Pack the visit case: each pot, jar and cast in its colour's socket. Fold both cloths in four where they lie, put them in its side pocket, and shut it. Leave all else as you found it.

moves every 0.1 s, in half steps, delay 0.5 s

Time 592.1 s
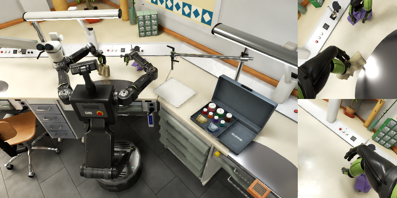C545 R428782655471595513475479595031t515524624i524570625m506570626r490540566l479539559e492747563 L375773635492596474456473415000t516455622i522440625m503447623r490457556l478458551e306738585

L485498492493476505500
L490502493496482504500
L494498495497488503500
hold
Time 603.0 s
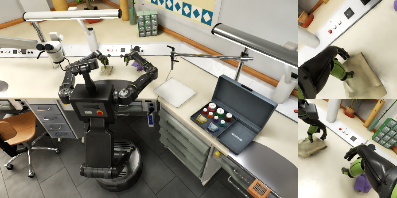C545 R428782655471595513475479595031t515524624i524570625m506570626r490540566l479539559e492747563 L374798672500600497490497401052t515486624i524420626m507420626r490460566l479461560e322748590

L525464472506512487500t500496500i500504500m500505500r500499500l501500500e476498494
L527460470506512484500t500497500m500502500r500499500e471496493
L525470469506512484500t501488498i499508498m499507498r500500498l500500498e473500494
L520472478506510487500t500497500i500503500m500502500r500501500l500500499
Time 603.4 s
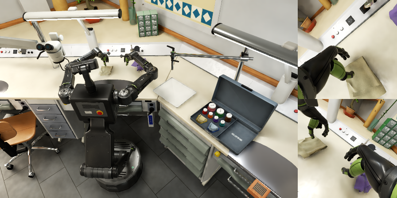C545 R428782655471595513475479595031t515524624i524570625m506570626r490540566l479539559e492747563 L377789672501600500485501401050t515485624i524420626m507420626r490460566l479461560e320743589

L512486484504506493500t501488498i500507499m500507499r500500498l500500498
Lt499505501i501499501m500499501r500500501l500500501
hold
L500498497
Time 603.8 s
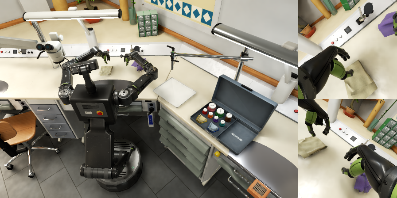C545 R428782655471595513475479595031t515523624i524570625m506570626r490540566l479539559e492746563 L382782666511599505478507403039t515480624i524425626m507425625r490459566l479461560e314742588

Li500499500r500500501
R500498497501498499500m500501500
R500498500503494497500
R502500504504490493500t500499500i500501500
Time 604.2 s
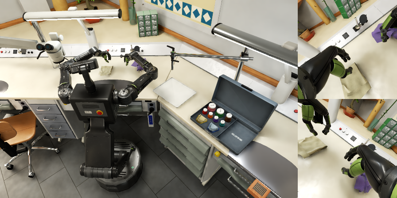C545 R428782655471595513475479595031t515523624i524570625m506570626r490540566l479539559e492746563 L385779664516598507474511404028t515473623i524430625m506430625r490460565l479461559e312742587

R503502511506484487500 L499498499
R505504515508480483500i500501500m500501500
R507506517509478481500
R507506517509476481500t500499500i500501500
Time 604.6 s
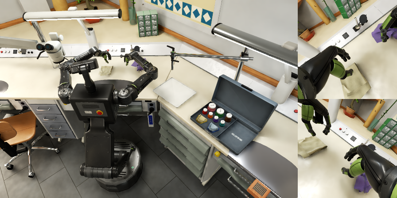C545 R428782655472595513474479594031t515524624i524570625m506570626r490540566l479539559e492747563 L385779664516598507474511404035t515478624i524428625m506428625r490460566l478461559e312742587

R508506515509476481500
R506506514509476481500t500499500i500501500m500501500
R506506514510476482500t500499500
R505506515510476482500t500499500i500501500m500501500
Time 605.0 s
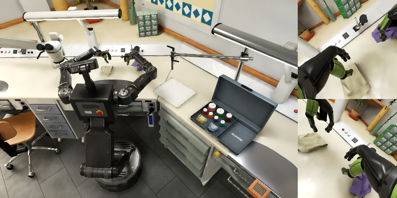C545 R429783658480597515460478589033t515523624i524571625m506571626r490540566l479539559e489747566 L385779664516598507474511404035t515478624i524428625m506428625r490460566l478461559e312742587

R508506515510478480500t500499500
R508506515510478480500
R508508515512476484500
R509514514513476485500
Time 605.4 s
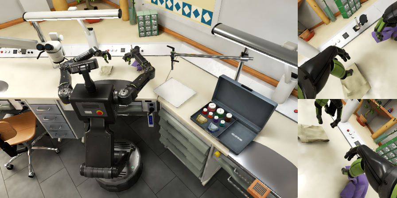C545 R431785662490598518442479579035t515522624i524572625m506572626r490540566l479539559e485749568 L385779664516598507474511404035t515478624i524428625m506428625r490460566l478461559e312742587

R512516513515476486500
R511516512515476489500
R511518512515474489500
R512518513516474488500
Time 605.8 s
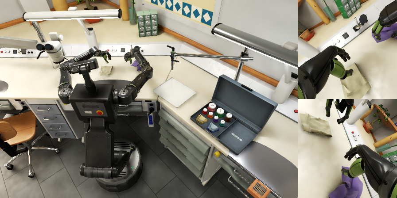C545 R433787667500597525427483566036t515521624i524572625m506572626r490540566l479539559e481751571 L385779664516598507474511404035t515478624i524428625m506428625r490460566l478461559e312742587

R511520512518474489500
R512518513516476491500
R512518513515476489500
R511518512515476489500
